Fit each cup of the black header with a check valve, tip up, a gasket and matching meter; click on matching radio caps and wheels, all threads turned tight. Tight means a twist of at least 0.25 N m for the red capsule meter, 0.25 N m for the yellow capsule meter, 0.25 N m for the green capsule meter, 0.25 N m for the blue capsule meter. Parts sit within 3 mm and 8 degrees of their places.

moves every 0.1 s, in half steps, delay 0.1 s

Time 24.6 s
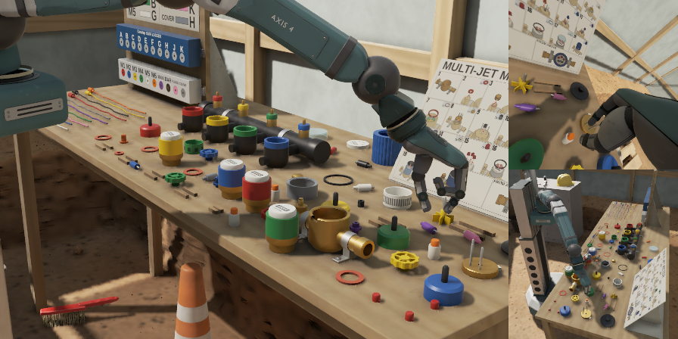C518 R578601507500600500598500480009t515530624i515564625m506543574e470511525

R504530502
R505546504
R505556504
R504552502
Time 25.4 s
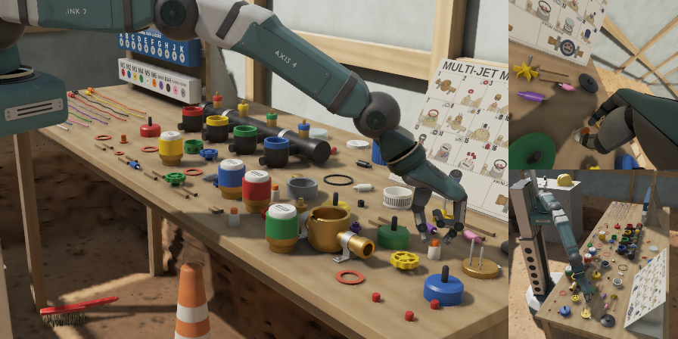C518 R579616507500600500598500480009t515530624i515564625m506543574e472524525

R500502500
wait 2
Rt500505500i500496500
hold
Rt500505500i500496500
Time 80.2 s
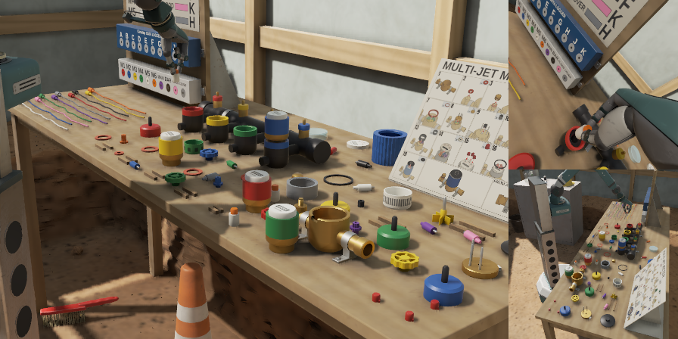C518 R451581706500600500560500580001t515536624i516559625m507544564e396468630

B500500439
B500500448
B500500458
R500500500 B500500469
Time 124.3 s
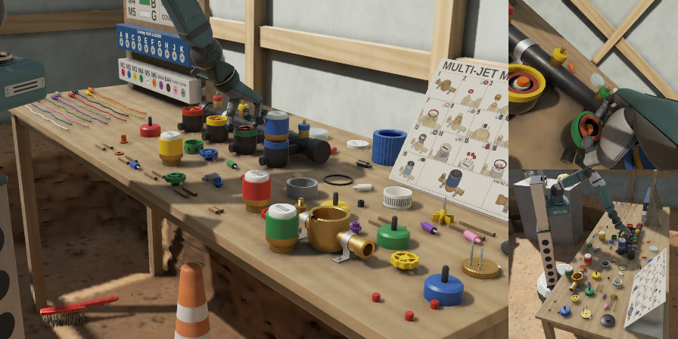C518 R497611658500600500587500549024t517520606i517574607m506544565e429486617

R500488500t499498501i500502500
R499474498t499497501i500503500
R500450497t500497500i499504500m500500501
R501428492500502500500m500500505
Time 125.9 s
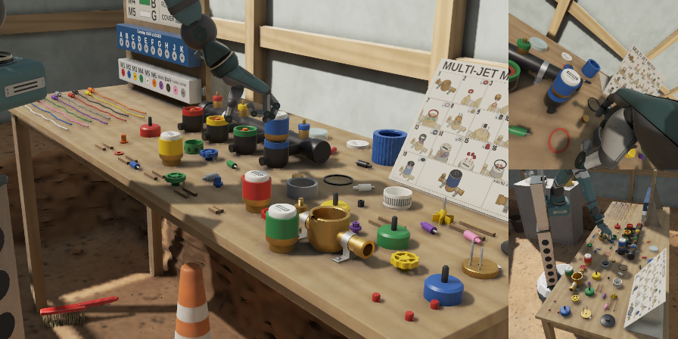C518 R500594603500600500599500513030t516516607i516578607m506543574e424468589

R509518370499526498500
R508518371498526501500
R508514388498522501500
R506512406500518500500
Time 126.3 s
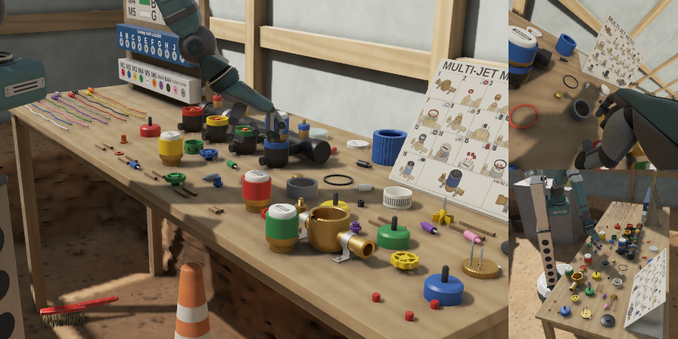C518 R502597577500600500600500494030t516516607i516578607m506543574e427470578

R504510433499512498500
R503504453499508498500
R501502474
hold
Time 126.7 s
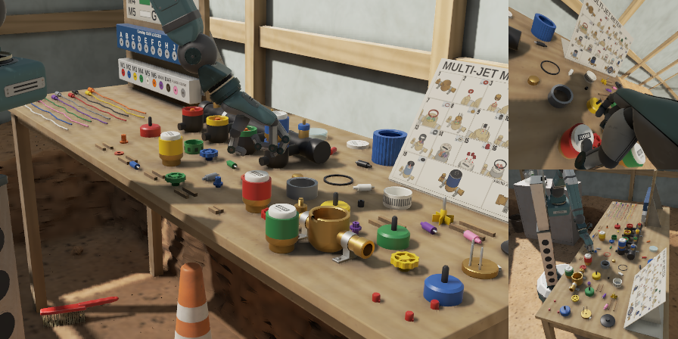C518 R504599564501600500599499485030t516516607i516578607m506543574e428472571

hold
hold
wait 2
Rt500498504i499503506
Rt503491512i499512514
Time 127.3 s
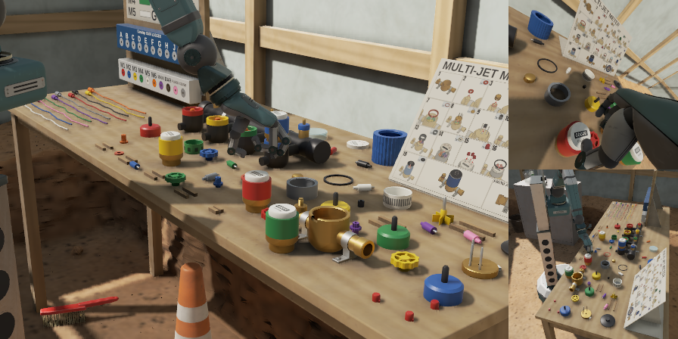C518 R504599562501600500599499484030t516516607i516578608m506543574e428472571

Rt500482516i499521516
Rt498476512i501523510
Rt499482505i501514503
Rt499489500i501506500
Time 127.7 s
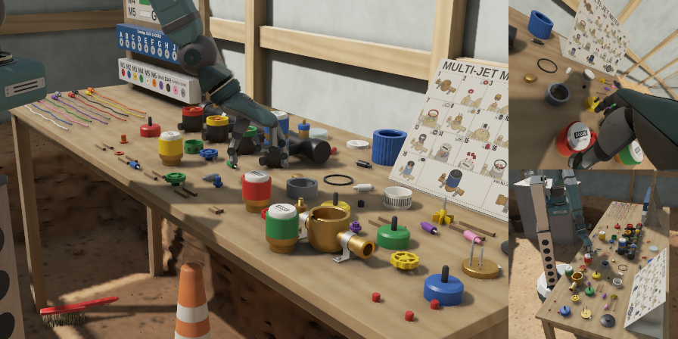C518 R504599562501600500599499484064t516495624i515603624m506543574e428472571

Rt499496499i500501500
hold
Rt499505501i499495501
R500506500501500502500t500516501i500489501
R500514500i500488501
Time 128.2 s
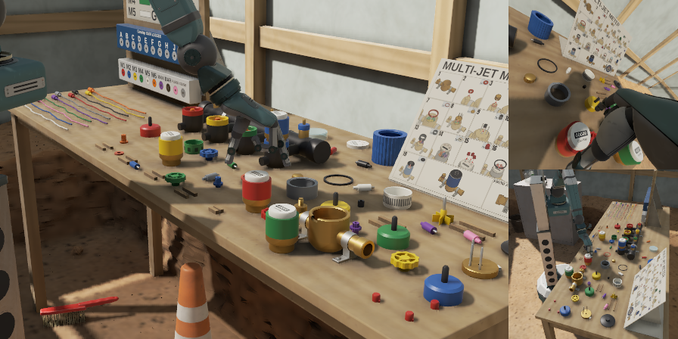C518 R504599562501600500599499484067t515491624i515602625m506543574e428472571

R500520500t500505501i500495501
R499520498t500504500i500492501m500500499
R499518498500500500500i500494500m500500501
R500518500i500498500m500500499
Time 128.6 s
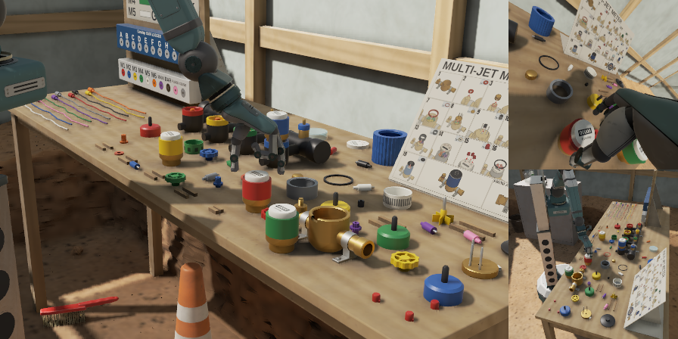C518 R503603561500600500599500483050t515502625i515591626m506544574e430474570

R500518500t500507500i500496500m500500497
R500518500t500499500i500501500m499500500
R500520500t500502500i500496500m500500501
R500518500t500498500i500502500m500500502
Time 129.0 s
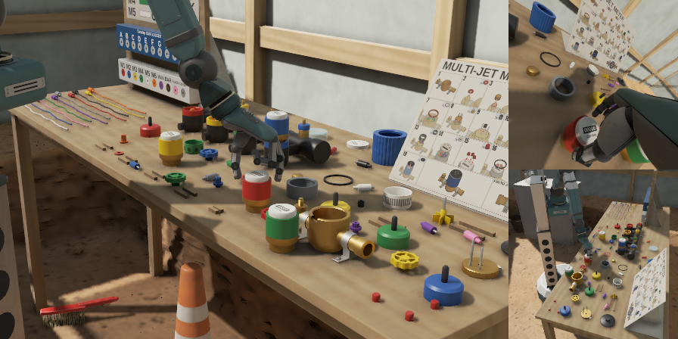C518 R503607561500600500599500483043t515507625i515587626m506544572e432477570

R500510500t500503500i500497500m501500500
Rt500499500i500501500m500500501
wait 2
Rt500503500i500497500
Rt500503500i500497500
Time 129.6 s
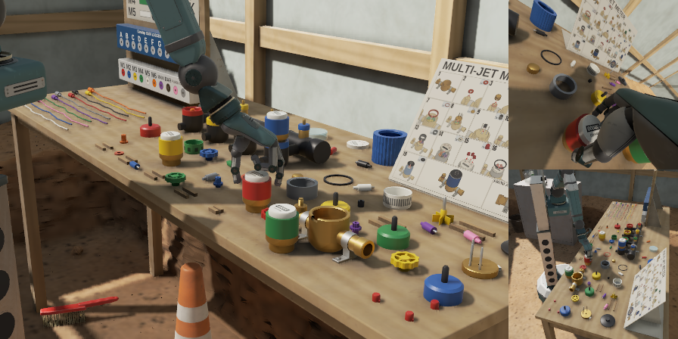C518 R503609561500600500599500483044t515506625i515588626m506543574e433479570

hold
Rt500503500i500497500
hold
Ri500497500
Rt500498500i500497500
Ri500496500
Ri500496500
Ri500500499
Rt500507500i501493499m500500498
Rt500515499i501486498m500500497
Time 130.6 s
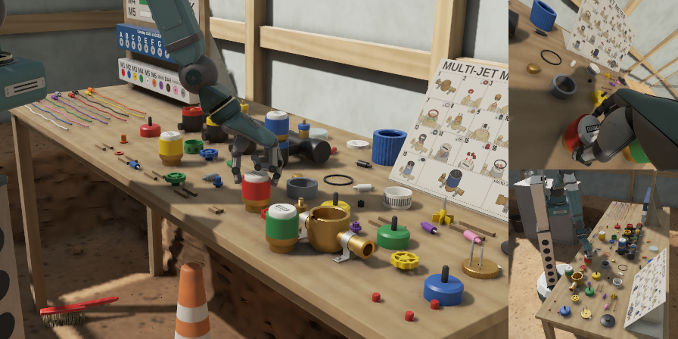C518 R504609561500600500599500483039t516508625i515580625m506543575e433479570

Rt501520498i502481497m500500497
R500500500m500500497
R500494500t501521497i502480496m500500497
R500480500m500500497
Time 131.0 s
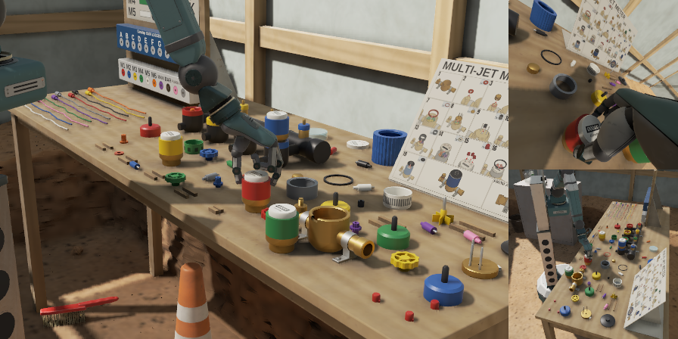C518 R503609561500600500599500483035t515511625i516578625m506544571e433479570

R500458500m500500497
R500434500i501479496m500500497
R499408506
R496388518500496500500m500500497
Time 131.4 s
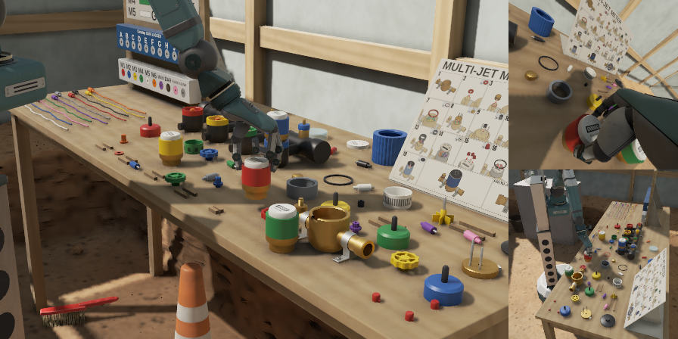C518 R503599561500600500599500483035t515511625i515578625m506544567e429474570

R486392545500492500500
R476412576500484500500
R469446604500480500500m500501498
R465476619500476500500
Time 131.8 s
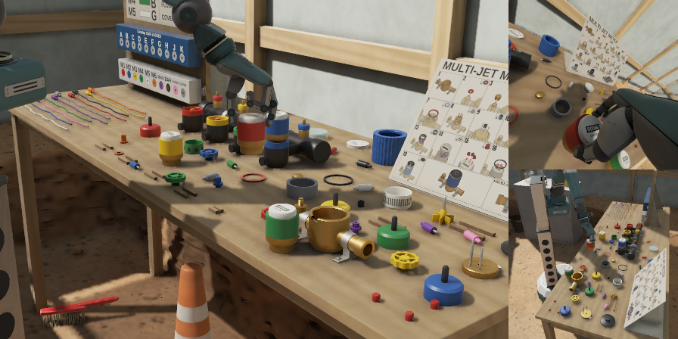C518 R500580572500600500600500491035t515511625i514578625m506544565e416461575

R463496626501474502500
R462504629501472502500
R462504631500470500500
R462504631500470500500
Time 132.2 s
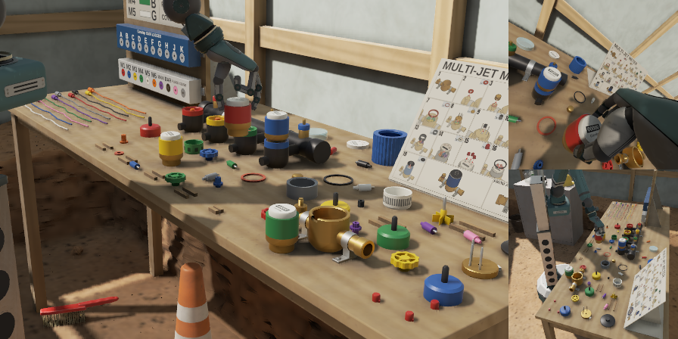C518 R492579597500600500600500510035t515511625i514578625m506545563e410457584

R460504633501470502500
R461504634501470502500
R461504634503470500500
R460504633502472499500
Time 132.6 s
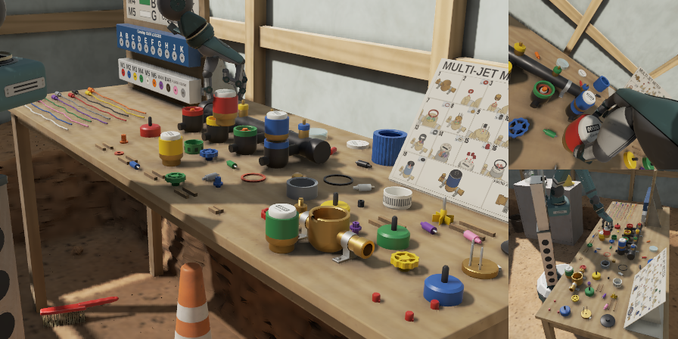C518 R485580622500600499595501531035t515511625i514578625m506545563e408456593

R460504633502472499500
R460504633500472500500
R460504633501472502500
R460502633500472500500
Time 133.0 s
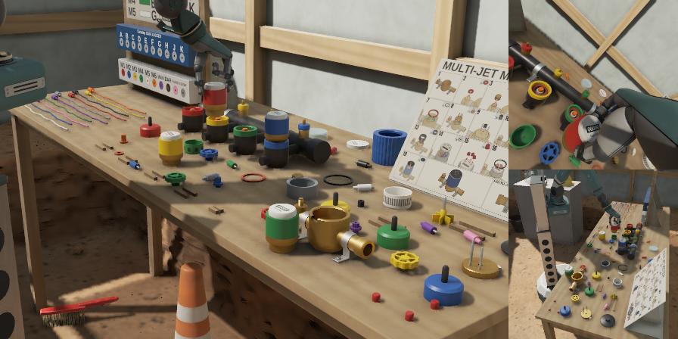C518 R477581648500600499587500549035t515511625i514578625m506545563e407458603

R459504634502472499500
R457504632502474499500
R457504632501476502500
R459504631501476502500
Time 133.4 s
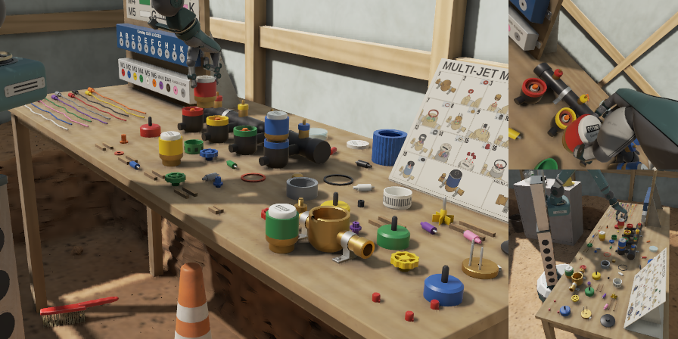C518 R470581674500600499576500565035t515511625i514578625m506545563e406461614

R459506631502478499500
R459508631502478499500
R462516619502480499500
R469526597502486499500
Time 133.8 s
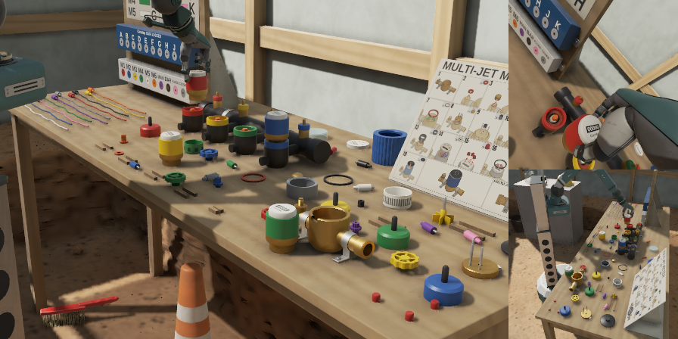C518 R462583699500600499565500576035t515511625i514578625m506545563e405468626

R476532566503490500500
R487532537
R495524516
R498512504500500500500
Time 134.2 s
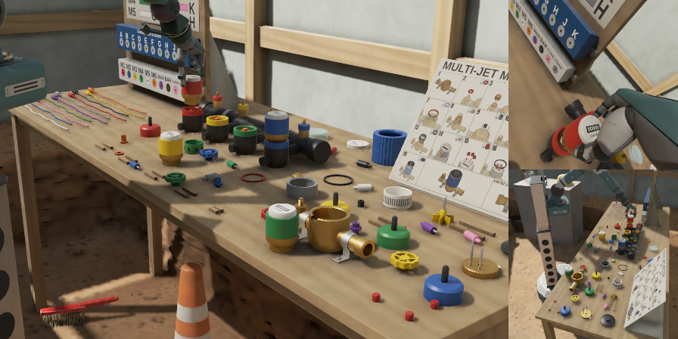C518 R458590711500600500560500580035t515511625i514578625m506545563e405475634

R498500501
hold
hold
R501510502
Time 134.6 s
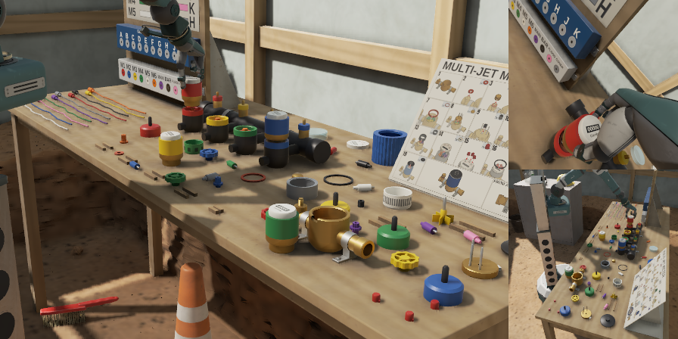C518 R458590712500600500560500580035t515511625i514578625m506545563e405477635

R500520503
R500520503500498500500
R500512503
R500506500
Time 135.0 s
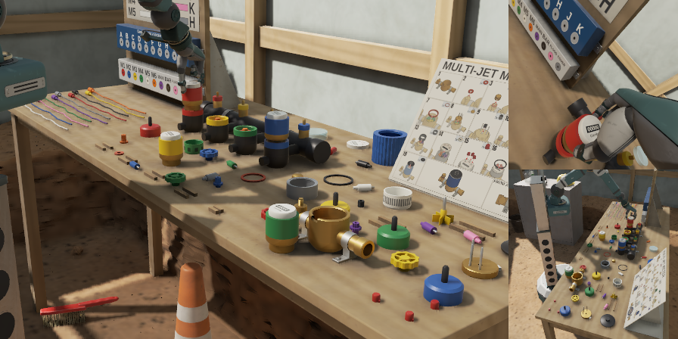C518 R458594712500600500560500580035t515511625i514578625m506545563e406479636

hold
R499502498500500500500
R499502498
R500504500t500516498i502485498
Rt500505500i501495500
R498502497t500499500i500501500
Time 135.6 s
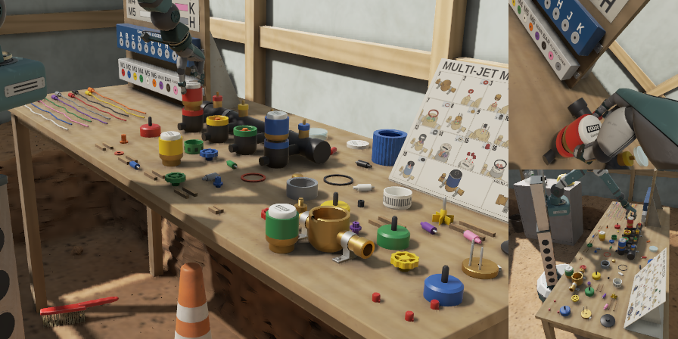C518 R458594712500600500560500580035t515511624i514578625m506545563e406479637

R492500489t500497500i500503500
R488498477t500495500i500504500
R499498464500504500500t500494500i500508500m500499505
R513498456500508500500t500497500i501504500m500500506
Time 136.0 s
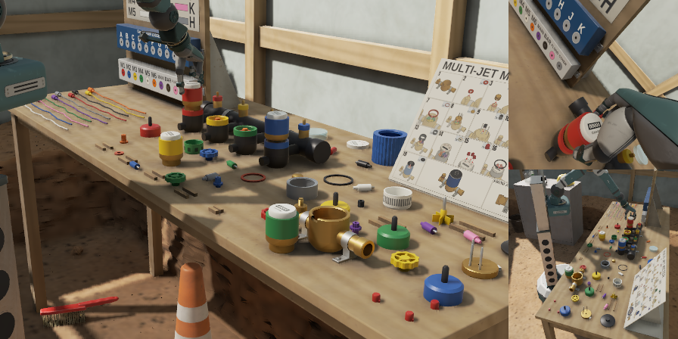C518 R457594710500600500560500580042t515508625i514587625m506545563e406477636

R511500450500508500500m500500506
R506500456500506500500i501495501m500500506
R519500496i501493501m500499505
R541500540i501492501
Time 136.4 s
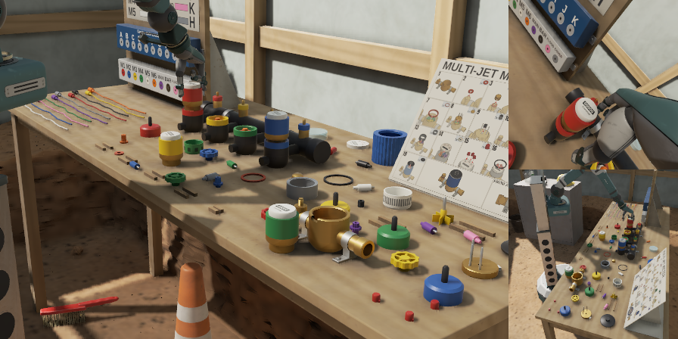C518 R459594702500600501563499577049t515505624i515595625m506544570e407474632

R555502569m500500502
R548500569500498500500i500499500
R511498536
R476496505502496499500i499501500
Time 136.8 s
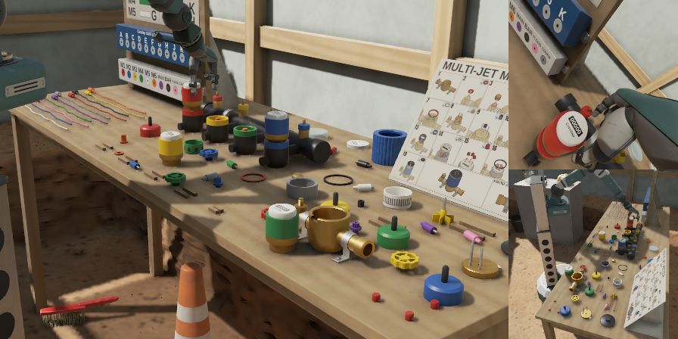C518 R467594711500600500563500577045t515505624i516587626m506543574e411483637

R457498499502494499500t506504501i500501500
R453498510500494500500t508504501i500501500
R459498525500492500500t509505501
R468500538500492500500t509508501
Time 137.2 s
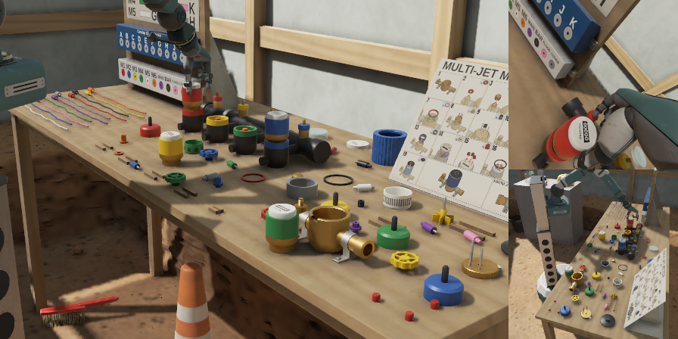C518 R461594713500600500560500580050t510500624i515588626m506544574e408481637

R485500548t507510500
R494500544501496502500t503511500
R482498503t500511500
R461498457t497508500
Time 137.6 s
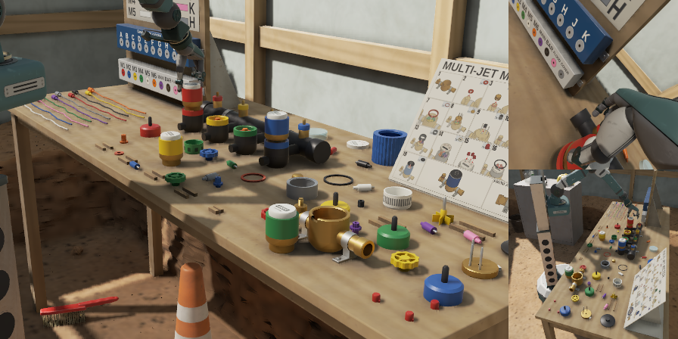C518 R457594722500600500556500583047t521504624i515588626m506544574e406484641

R447498430t496504500
R451500432t496497500
R486502463t497495500
R522502496498504501500t498495500
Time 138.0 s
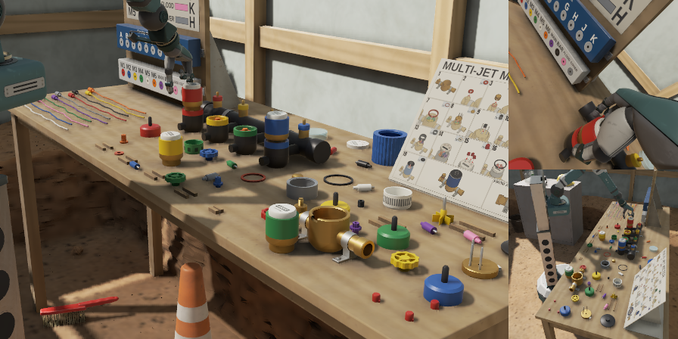C518 R448594711500600501556499583040t517511624i515588626m506544574e402475636

R544502503498506501500t499497500i499497500
R552502490500508500500i498498500
R548502470500510500500i497497500
R536500457500510500500i497494500
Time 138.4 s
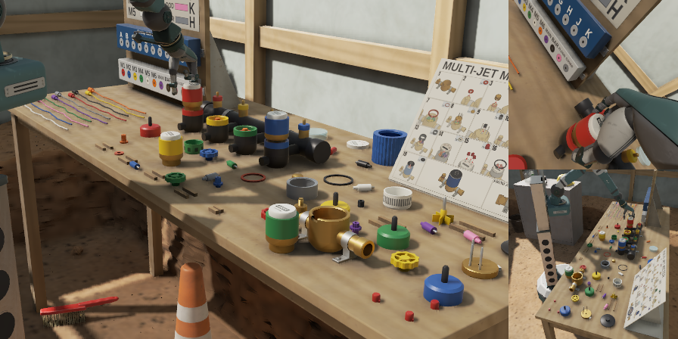C518 R454594710501600500558499581047t516506624i517592625m506544574e405477636

R520500449500508500500i498492500
R507500455500506500500i500490500
R521500495i501490501
R542500541i502492501
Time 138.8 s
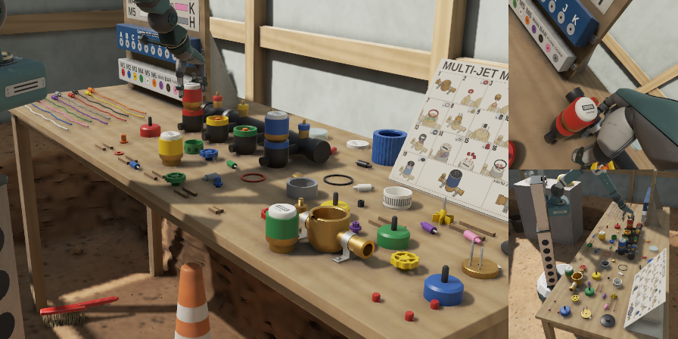C518 R459594702501600501563499578046t515506624i513591625m506544574e407475632

R555502569i501497501
R548502569i501503500
R511500536500498500500i501504500
R476498505502496499500i500504500
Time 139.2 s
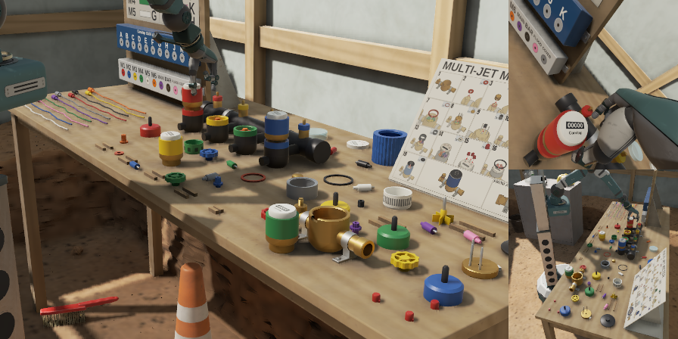C518 R467595712500600500563500577046t514503624i515584626m506544574e411483637

R457498499502494499500i500502500
R453498510500494500500t508504501
R460500527500492500500t509505501
R469500539500492500500t509508501
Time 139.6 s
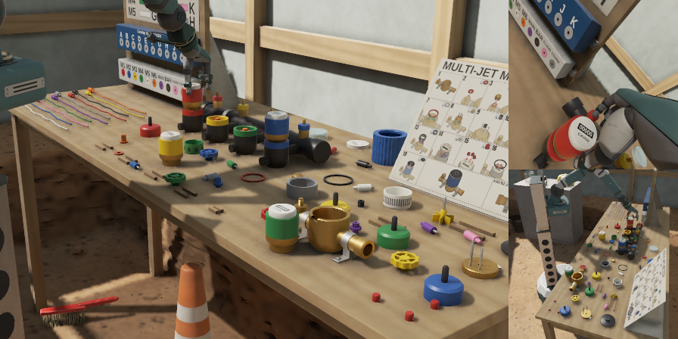C518 R462595713500600500561500580049t509501623i515588626m506544574e408481638

R481500556500494500500t507510501
R490500564501494502500t503511501
R496500545t500511501
Rt498505500
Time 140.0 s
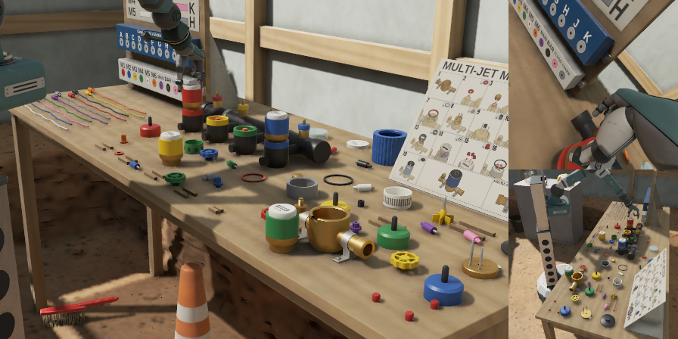C518 R456595724500600500556500583045t520506624i515588626m506544574e406485642

Rt496498500
Rt496495500
R498500494
R481500464
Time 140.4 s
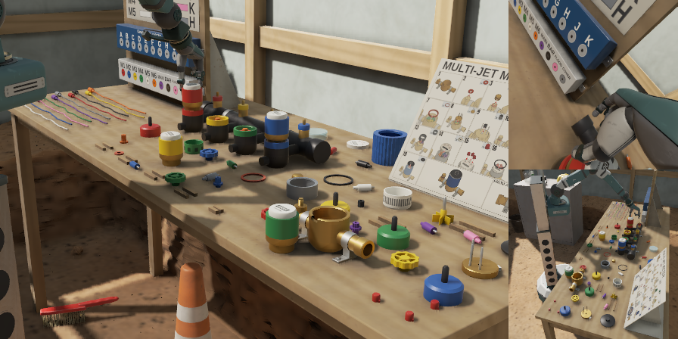C518 R456595726500600500555500583043t517508625i515588626m506544574e406486643

R466498429
R453498415
R456500426500502500500
R487502462
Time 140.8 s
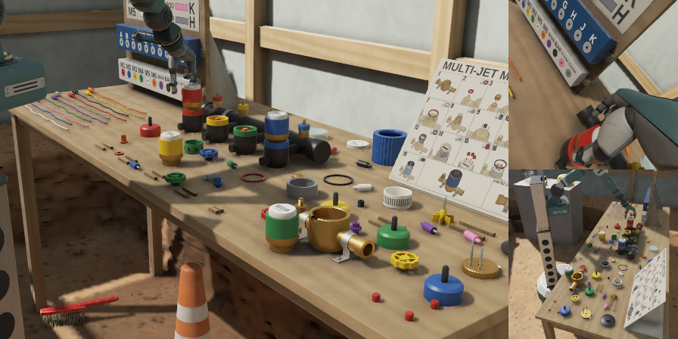C518 R450594714500600500556499583045t515506625i515588626m506544574e403478638

R524502495498504501500
R547502503498506501500
R553500491500508500500
R548500470500510500500i498497500
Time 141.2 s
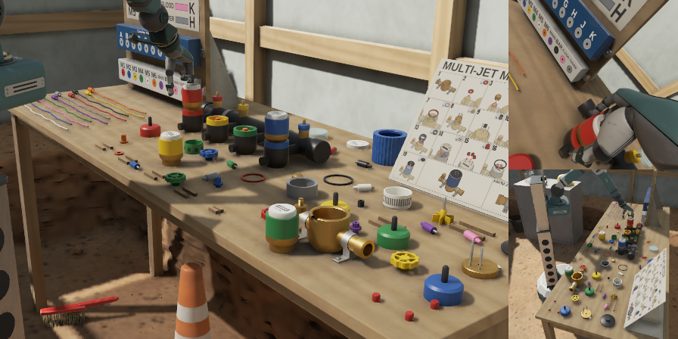C518 R450595711500600500557499582046t515506625i517590626m506544574e404476636

R536502457500510500500i498495500
R520502449500510500500i498492500
R507500455i499490501
R519500496i500490501
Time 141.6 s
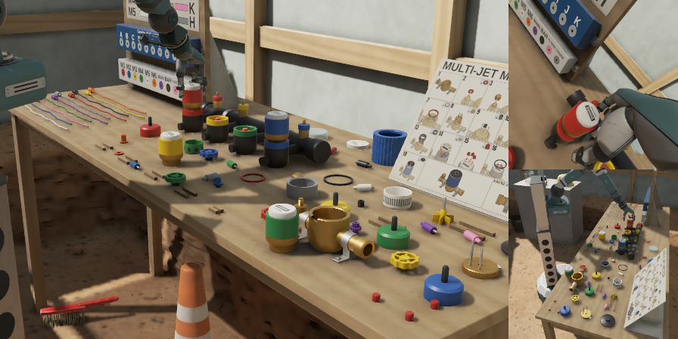C518 R459595704501600501563499578048t515505625i514594625m506544574e407476633

R540500542i501491501
R555502569498500501500i501497500
R549502568i501503500
R514500537500498500500
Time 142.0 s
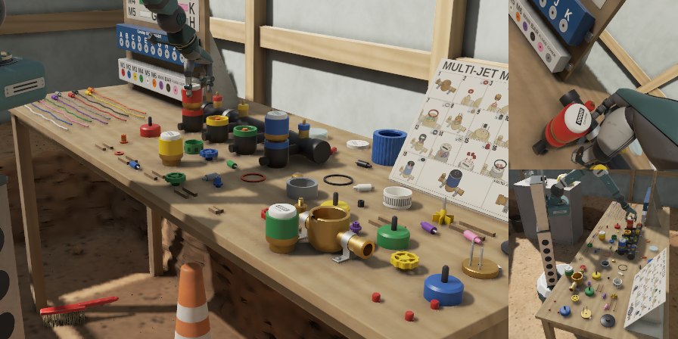C518 R465595709500600500563500577043t515505625i514583626m506544574e410481635

R477498506502496499500t501502500i501504500
R456498500502494499500t505504500
R451500508502494499500t508504500i500501500
R459498525502492499500t509505500
